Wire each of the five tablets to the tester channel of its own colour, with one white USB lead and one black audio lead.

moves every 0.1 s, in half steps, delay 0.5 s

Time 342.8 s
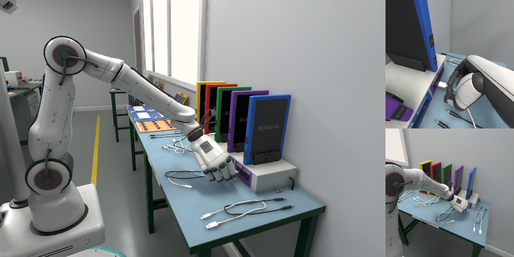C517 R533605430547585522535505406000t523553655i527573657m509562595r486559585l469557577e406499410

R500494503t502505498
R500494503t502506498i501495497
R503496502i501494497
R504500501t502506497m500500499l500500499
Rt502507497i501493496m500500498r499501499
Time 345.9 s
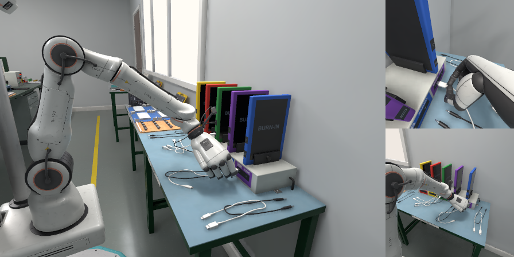C517 R533603431547585522535505406000t522554655i527573657m509564589r486561580l469559573e405498410

R502498501t505519490i504482488m500499501
R498498499t505524487i505478484
R494500498
R491506499t505523487
R493506500t504519489i504481487m500501499r499501499l500501499
Rt504515492i503485490m500501498r499501498l500501498
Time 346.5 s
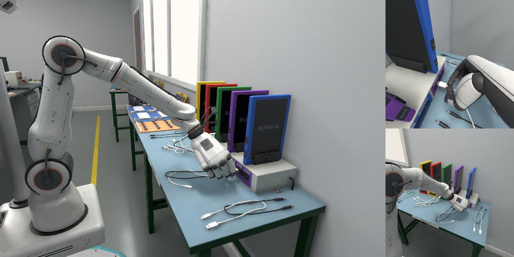C517 R533603431547585522535505406000t522554655i527573657m509564589r486561580l469559573e405498410

Rt504513494i503487492
Rl501500500
Rm500500501
hold
hold
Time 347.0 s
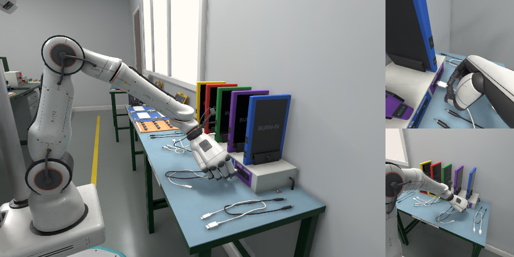C517 R532604431547585522535505407000t523555655i527573657m509564589r485561579l469560572e404498410

R500502500498500506500
R500506500498500513500
R500508500497498518500
R501506498497498518500t503515492i503486491r500500501
R501504498498498516500t503513493i503487492
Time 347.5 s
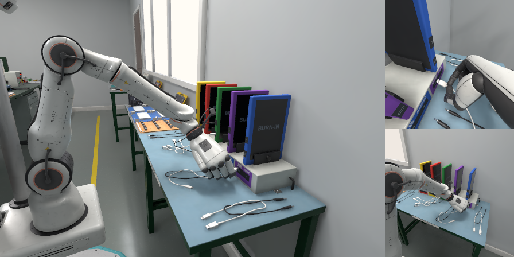C517 R532604431547586522535505406000t524555655i527573657m509564588r485562579l469560571e404498410

R500504500500500510500
R502502501499500504500
R506498502
hold
R502498501
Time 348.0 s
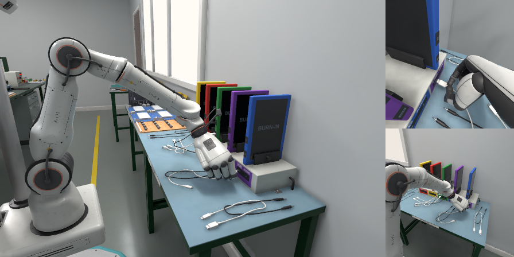C517 R532606431533592520535508407000t524555655i527573657m509564589r485561579l469560572e409500411

R502496501t503516491i503485490
R502494501t503518490i504483488
R500494503t504521488i505480486
R499494502t503518490i503483488r500500499
R499494502t504521488i505480486
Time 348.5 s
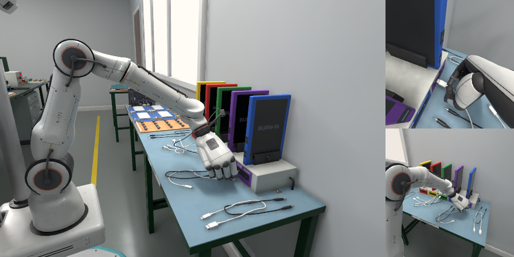C517 R532607431532593520535508407000t524555655i527573657m509564589r485561579l469560572e410500412

R499494502t504523486i505478484
R500490500t504526484i505476482
R501488498t505527484i506475481
R502486497
R504488498
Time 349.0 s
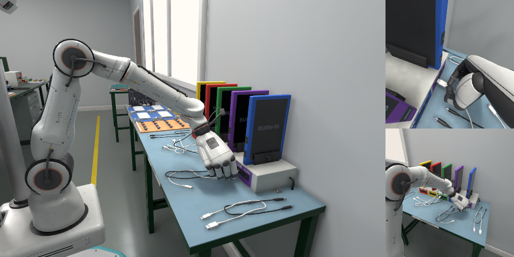C517 R532606431532593520535508407000t524555655i527573657m509564589r486561579l469560572e410500412

R504490498
hold
hold
hold
hold
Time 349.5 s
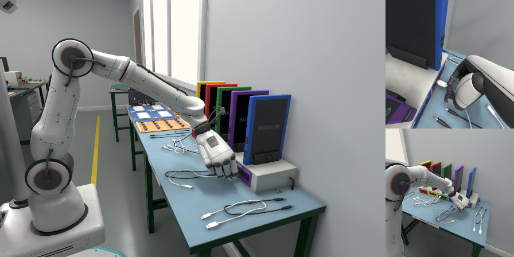C517 R533604431532593520535508407000t523555655i527573658m509564589r486561579l469560572e410500412

R505496503
R508496506
R511496505
R513494506
R514494508
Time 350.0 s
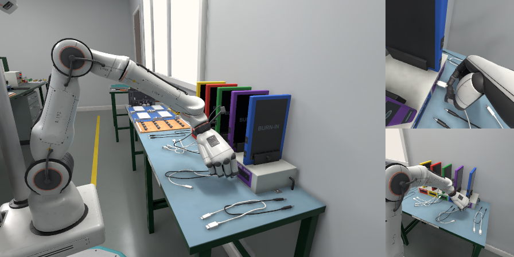C517 R533604431532593520535508407000t522555655i527573658m509564589r486561579l469560572e410500411

R517496510
R519496511
R521494512
hold
hold
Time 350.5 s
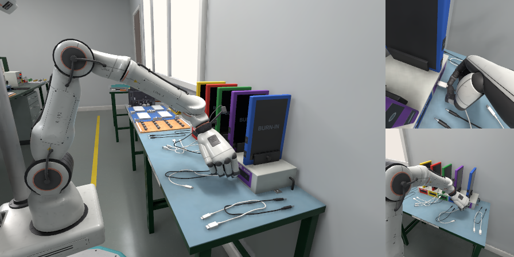C517 R534603431532593520535508407000t521556655i526574658m509564589r486561579l469560572e411500412

R508496506t507524485i506477482m500499502r500500501l501499501
R504496505t505513492i503489490m500497505r500500504l501500504
R500496503t504499498i500505497m500500509r500497511l501497509
R499496502t502494500i498510499m500500509r500496512l501497507
R497496500t501492501i497510500m500500509l500498504
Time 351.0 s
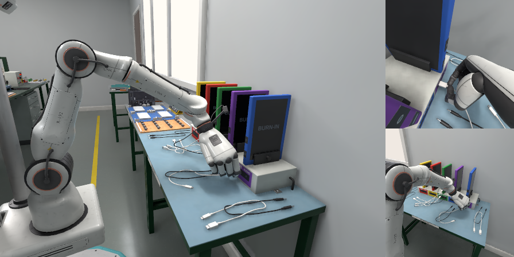C517 R535603432532593520534508406000t521555655i526574658m509564589r486561579l469560572e412501413

R492498497t500494501i497508501m500499507r500499504l500500502
R491490496i499502500m500499505r500500502l500500502
R490482490t500498500i500501500l501500502
R485474477500496500500t500495500i499504500l501500502
R485468462498490499500
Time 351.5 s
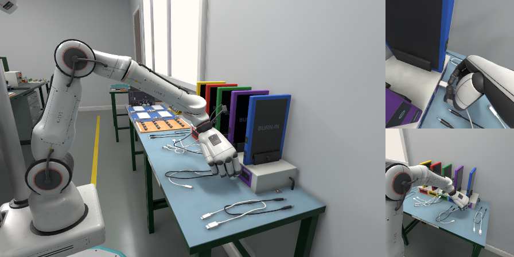C517 R534603433532593520535508407002t524550654i525584656m509562602r486557592l469556580e411500412

R512474445497482498500l500499502
R544488433496476499500i500501500
R566496431496474499500
R572498436497474498500
R572502436496474495500l501500500
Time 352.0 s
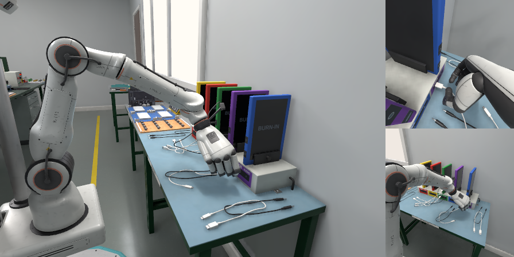C517 R531598428532592521538507408009t524545654i525589657m509561605r486557594l470557583e405498409

R572502436496474495500
R571504437496476495500
R569506441495476494500
R555512453496480495500
R536516467499486494500
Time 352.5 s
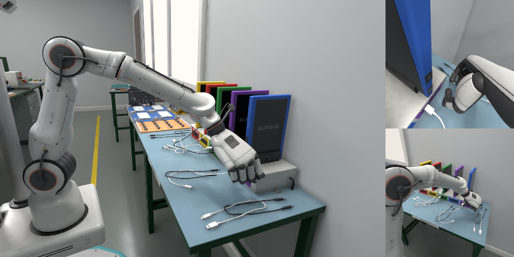C517 R548597411526593525560504420011t524544654i525590657m509561605r486557594l469555584e411500405

R517510483499494494500
hold
R500496500
hold
R500502503500500500500
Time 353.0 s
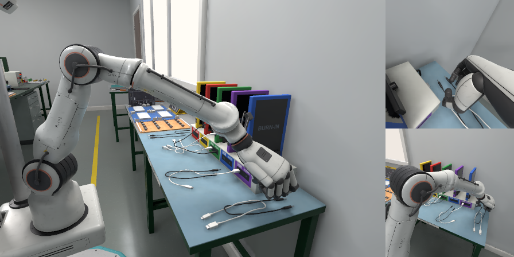C517 R564601397523593528576501435011t524544654i525590657m509561605r486557594l470556584e424505400

R505514518500498500500
R510530531499498502500
R510540524499498502500
R503542510
R499534502
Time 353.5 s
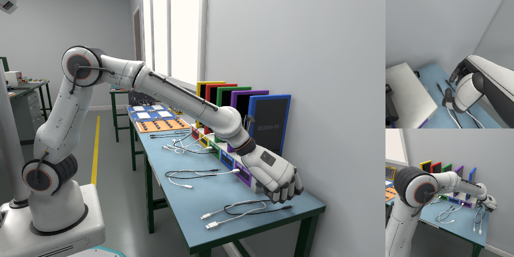C517 R564601397524593528576500434011t524544654i525590657m509561605r486557594l470556584e424505400

R497524500
Rt501498501
hold
hold
R497502500500500500500t501501500i500498500
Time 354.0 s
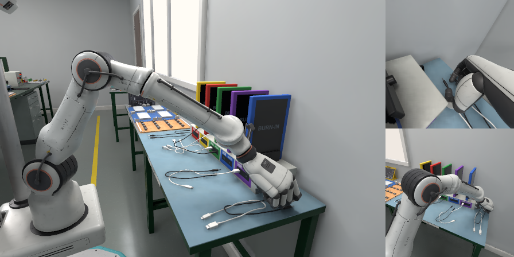C517 R566611401522593528577501436009t524545654i525590657m509561605r486557594l470556584e430508401

Ri500499500
Rt501504498i501496498m500500498r500500498l500500498
Rt501508497i501492497m500499495r500500496l500500496
Rt501511496i502490496r500500496l501501496
Ri501492497m500500495r500500496l501501496
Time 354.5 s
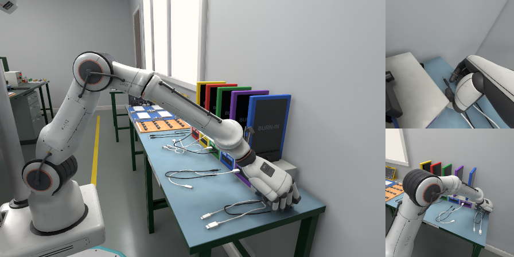C517 R566612401523593528577500436008t524545654i525589656m509561605r486557594l470556584e430508401

Rt500505499i500496499m500500495r500500496l501501497
R498502499t499499502i499501502r500501496l501501497
R498504499t499491504i499507504m500501508r500500503l500499506
R497506500t499489505i499508505r500499505
R499506502t499490504i498508504m499502506
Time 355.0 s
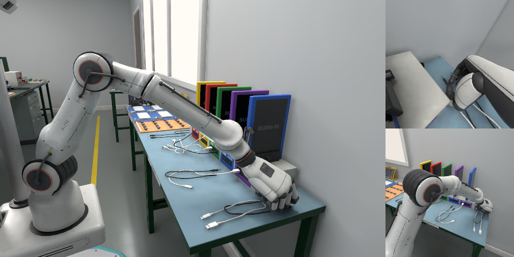C517 R566613402523593528577500436000t526556651i527579652m509561600r486557589l470556580e430508401

R497506500t499490505i499503502m499501502r500500503
R496508502t499489505
Rt499489505r500501502
Rt499494504i500498501
Rt499497502i500495500
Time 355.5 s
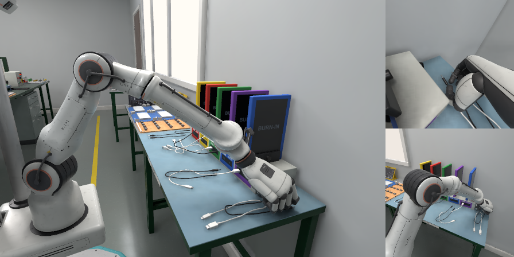C517 R566613401523593528577500436000t525553652i526585656m509562605r486556591l470556584e430508401

hold
Rt500498502i501494500
R496508502t500497502i501495500
Ri501495500
Ri500498500
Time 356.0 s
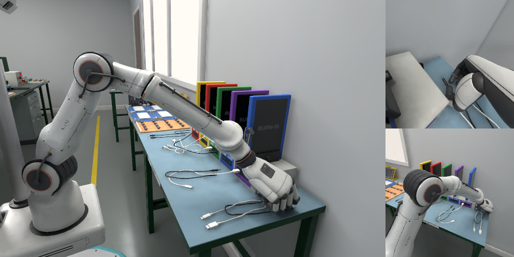C517 R566613401523593528577500436000t525552653i525584657m509562605r486557594l470556585e430508401

Rt500501501i500496498m500500499r500500499l500500499
Rm500500497r500501497l500500497
R496506502m500500496r500500496l500500496
Rt500501501m500500496r499501496
Rl501501498
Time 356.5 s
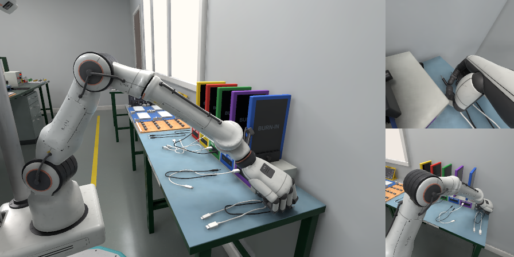C517 R566613401523593528577500436000t525552652i527578657m508562605r486557594l470556585e430508401

Ri500497499m500500498
R500498500r500500499
R500496500t499499502i500500499m500500501r500500501l500500501
R499496502t499496502i499506500m500500503r500500503l500500502
R498498503t499494502i498510501l500498504
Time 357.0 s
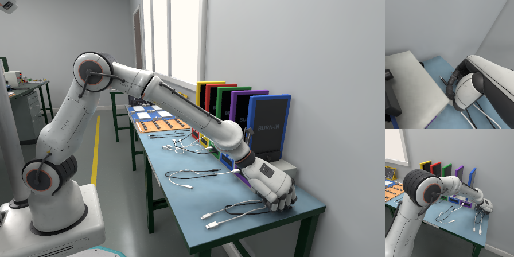C517 R566613401523593528577500436000t525554652i526577656m509562600r486558589l470556580e430508401

R498500506t500494502i499508501m500500503r500500503l501499504
R498500506t500496501m500500503l501500502
R497500505r500499502
Rm500500502
hold
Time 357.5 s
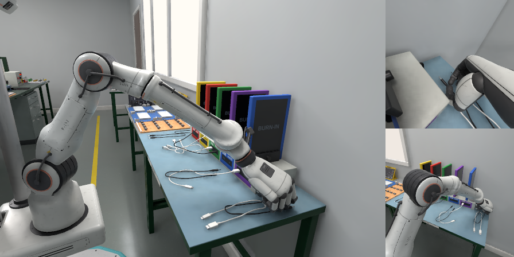C517 R566612402523593528577500436000t524551654i526581656m509562602r486558591l469556582e430508401

hold
Rt500497501
R499502502
hold
Rt500496502
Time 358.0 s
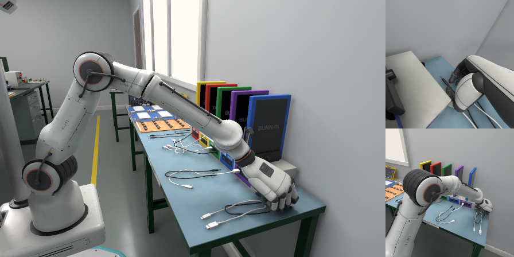C517 R566613402523593528577500436003t524549654i525585656m509562605r486557594l470556584e430508402

R496504502t500501501i500498500
Rt500504501i500496501
hold
Rt500503500i500495500
Rt500503500i501495500
Rt500503500i501495500
R500504500i501495500
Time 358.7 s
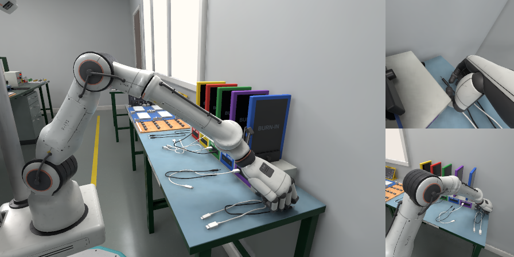C517 R566613403523593528577500436000t524551654i526583657m509562606r486557594l470556584e430508402

Rt500503500i500495500
Rt500504500i500495499
Ri500499500
Rt500501499i501497498
Rt500503499i501496498m500500497r500500497l500500498
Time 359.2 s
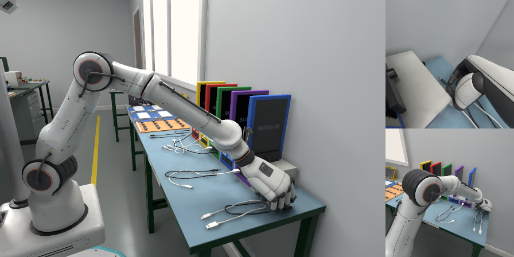C517 R566613403523593528577500436000t525554654i527577657m509562606r486557594l470556584e430508402

Rm500500496r500500496l500500497
Rt500503499m500500496l500500497
Rt500504499i500496498m500500496r500501497l501500497
hold
Rt500505498i501495498m500500497r500501497l500501497
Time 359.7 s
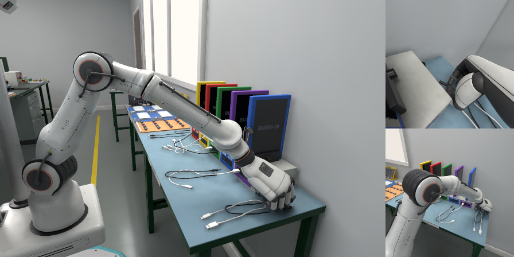C517 R566613403523593528577500436000t525555654i527575657m509562605r486557593l470556584e430508402

Rt500506498m500500497r500501497
R498496499i501495497m500500497r500501497l500501498
R497482500500502500500t500507497i501494497m500500497r500501497l501501498
R494466498500504500500t501508496i501493496m500501497
R473448490500512503500t501507497i501494497m500501496r499501497l500501497
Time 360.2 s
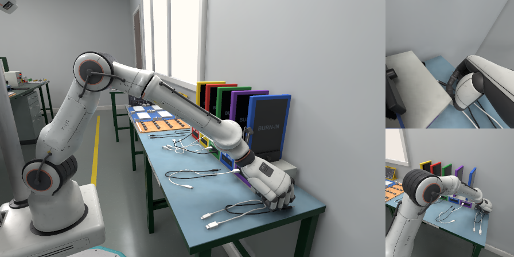C517 R566613403523593528577500436000t525554654i527573656m509562599r486558588l470556579e430508402

R448442483503518507500t501506497m500501496r499501497l500501497
R422458475503522507500m500501496r500501497l500501497
R405480472503524507500t501508496i501493496r500501497
R397494486503524510500t501509496i502492496r500502498
R399498512503524510500t501510495i502491495
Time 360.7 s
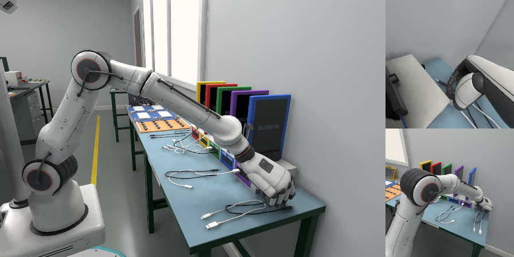C517 R564607402523594527574501432000t525555655i527573656m510563594r486559584l469558576e426506402

R412500545503526510500t501512494i502490494
R431502574505526511500t502513493i502489493m500500499
R458508588505522511500
R481514587504520508500
R506516561503514507500
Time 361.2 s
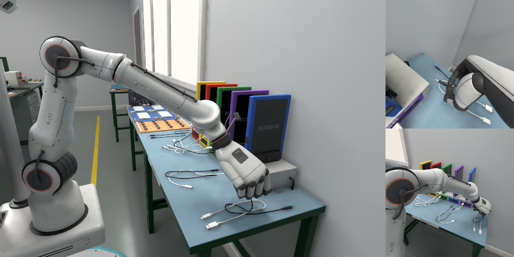C517 R539600398524594525557507418000t525555655i527573657m510564590r486561580l469559573e406498402

R520514534504508505500t501510495i496492496m500500501
R515510513t500507497i495495498m500499502r500499501l501500501
Rt501504498i496497499m500499504r500499503l501499503
Rt503505498m499499506r500498504l501498504
Ri501496498r500499504
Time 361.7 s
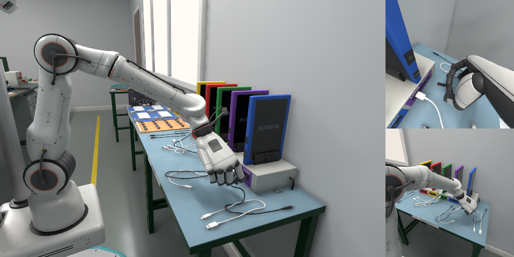C517 R530602417524594522538512408000t525555655i533572656m510564589r486561580l469559573e406498407

R500500500t504506497m500500501r500500501l500500501
R504506498499502502500t504507497i501495497m500501498r499501498l500501498
R508510496499506502500m500501496r499501496
R507510497499506502500m500501496l500501497
R506506499499504502500r500501497
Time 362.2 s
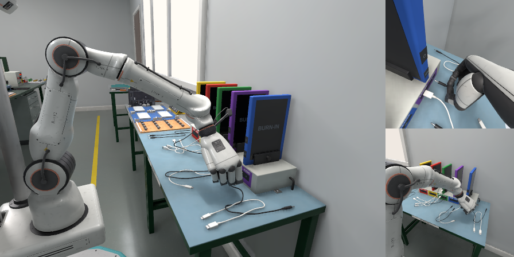C517 R532604419523595523537514408000t521555655i527572656m509562595r486559584l469557576e409499408

R507502500m500500498
R508500503
R503498502r500501499l501500499
R502498501
R500496500
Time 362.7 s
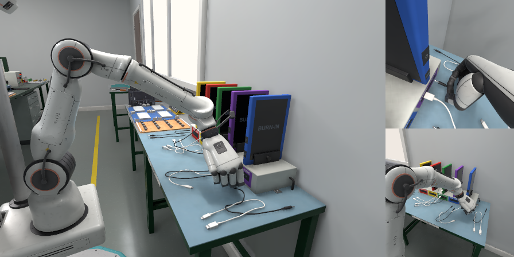C517 R534606418522595521533513407000t521555655i527572656m509564590r485560580l469559573e413500409

R500494500
R499494502
R499494502t504508497i501494497
R499494502t504509496i501493496
R500492500t504510495i501492495
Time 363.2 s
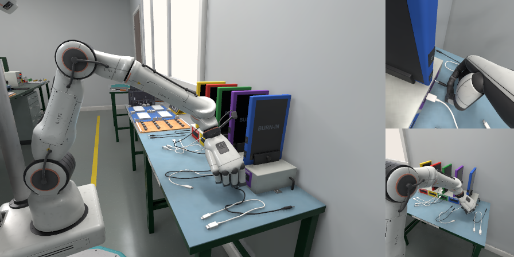C517 R535606419522595521533513407000t521555655i527572656m509564589r486561579l469559572e414501409

R502492501t504511494i502490494
R502492501t504508496i501494496m500501499l500501500
R502492501t504507497i501494497
R501494498
R501496498
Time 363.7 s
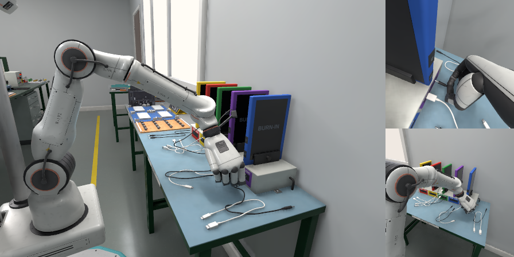C517 R535605419522595521533513407000t521555655i527572657m509564589r486561579l469559572e413501409

hold
hold
R498498499
hold
R494498498500502500500
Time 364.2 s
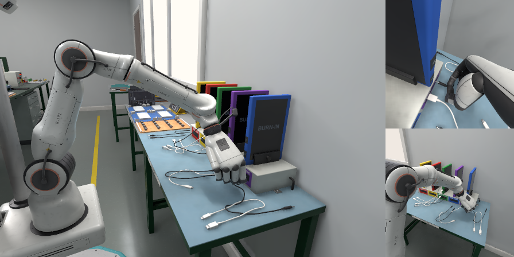C517 R536604419522595521533513407000t521555655i527572657m509565588r486561579l468560572e413501409

R492500497
R492512497498508499500
R495522497497514500500
R497526498497514500500t504508496i501494496
R500520497498510499500t504507497i501495497m500499501
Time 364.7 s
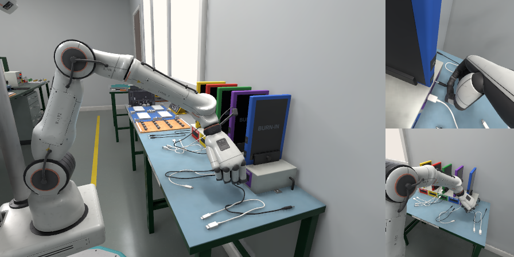C517 R535604419523595521532513406000t521555655i527572657m509565588r486561579l468560572e413501409

R497510498500506500500t504506497i501496497m500499503r500499501l501499502
Rm500499504r500499503l501498503
hold
Rm500499503r500499502l501499502
hold
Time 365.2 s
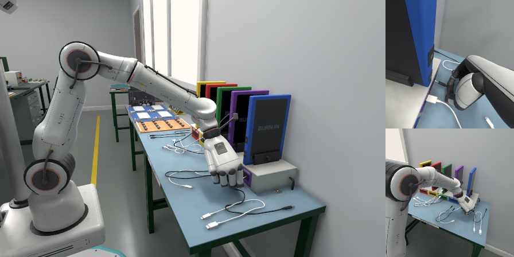C517 R535609418525595517524511404000t521555655i527572657m509564589r486561579l468560572e416502411

R499498502
R498494503
R498490506499500502500t504507497i501494497m500501499r500501499l501501499
R501490506m500501497r500501498l500501498
R503496502
R504498501m500501497r499501498l500501498
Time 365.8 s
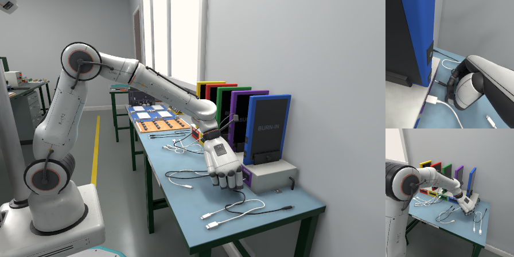C517 R535609418525595517523512403000t521555655i527572657m509562594r486559583l469558575e417502411

R502496501
Rt504506497i501496497m500500501l501500500
R499494502m500499503r500499502l501499502
R499494502
R499492502
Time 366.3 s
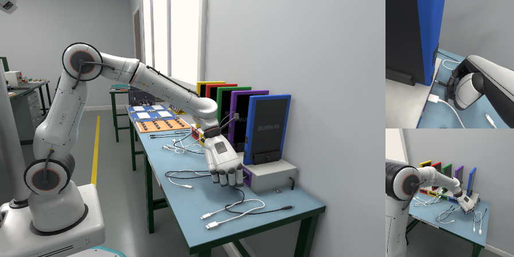C517 R535608420524596517523511403000t521555655i527572657m509564591r486561581l469559573e417502411

R499492502i501495497m500500501l501500501
R500492500t504507497i501494497
R501490498i501493497
R501488498t504508496i501493496
R501486498t504509496i501492496
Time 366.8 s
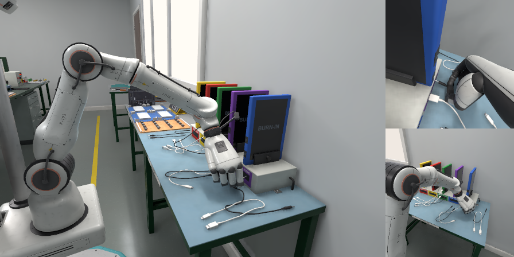C517 R535607420524596517523511403000t521556655i527572656m509563593r486560583l469558575e417502411

R502486497t504510495i501492495
R502486497
R501488498t504511495i502491495
R501492498i502490494m500500499
Rt504512494r500500499l500500499
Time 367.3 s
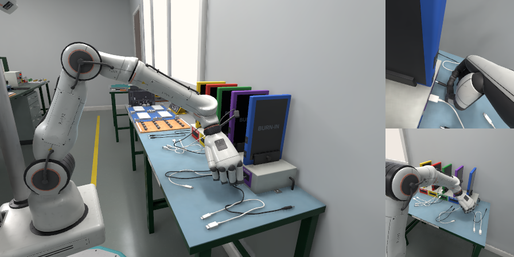C517 R535604420524596517523511403000t521555655i527572657m509563593r486560583l469558575e416502411

Ri502489493m500500498
Rt505513493r500501498
Rm500501498l501501499
R501500498t504509495i502492495m500500501r500500501l501500500
R501504498t504506497i501495497m500499504r500499503l501499503
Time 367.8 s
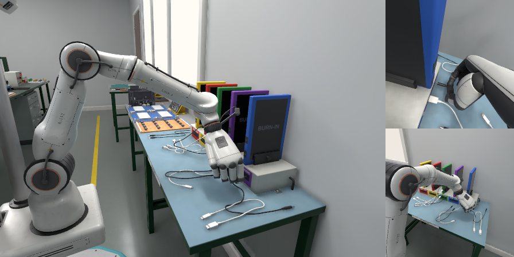C517 R535603420524596517523511403000t521556655i527572657m509563592r486560583l469558575e416502411

R506506499i501496497m500499506r500498505l501498504
R509504501m499499506r500498505l501499504
R509500504m499500505r500499504l501499503
R509500504l501499503
R511498505m500500502r500500502
R514498505i501494497
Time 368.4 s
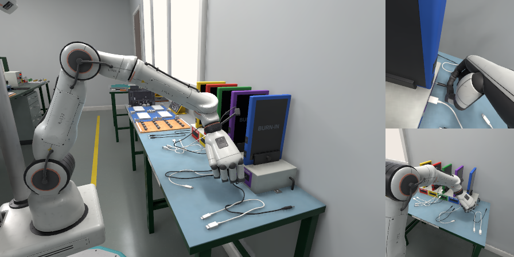C517 R535604419524596517522511403000t521556655i527572657m510562594r486560584l469558576e416502411

R515496506
R515496506t506507497i501493497r500500499l500501499
R514498508
Rt506509496i501491495m500500499
hold
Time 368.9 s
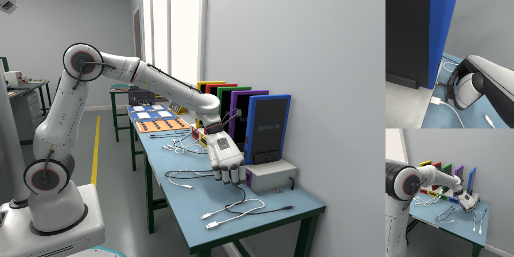C517 R537604420524596517522511403000t520556655i527573656m509562600r486558589l470556581e418503412

Rt505510496i501489494m500500498r500500499
hold
R508498503t506511495i502488493r500500499l501500499
R511500505
R514500508t507512494i503487492m500500499r500500499
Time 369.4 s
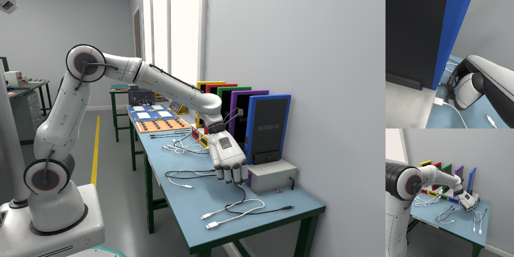C517 R539604421524596517522511403000t520555655i527574658m509562599r486558588l470557580e419503412

R517500510
R517500510t507513494i503486492m500500499r499500498l500500499
R517500510
Rt508514493i503485491m500500499r500501499
hold
Rt509515493i504484490m500501499r500501499l501501499
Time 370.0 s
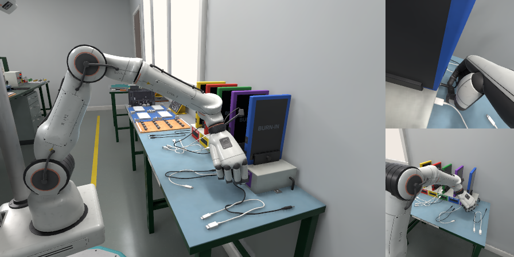C517 R539604421524596517522512403000t519556655i528574658m509562597r486558587l470557579e420504412

R516502509
R520504509t509516492i504483489m500500499
R522504511
Rt510518491i504482488m500500499r500500499l500500499
hold
Rt511518491i504480488m500500498r500500498
hold
R514504508t511516492i504482489m499500500r499500500
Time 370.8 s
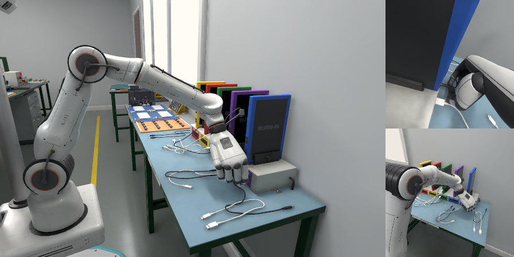C517 R540604421524596517521512403000t516556654i526575657m509562595r486559585l470558577e421504413

R507506505t509507496i501493494m500500503r500499503l501499502
R499506502t507496499i499506498m500500506r500499506l500500505
R494504501t509492501i499510499l500499505
R493502500t507491502i498511501l500500504
Rt506493502i499506501m500500503r500500503
R492500494t502498500i500501500m500500503r500500503l501500502
R484498491t501500500i500499500m500500503r500500503
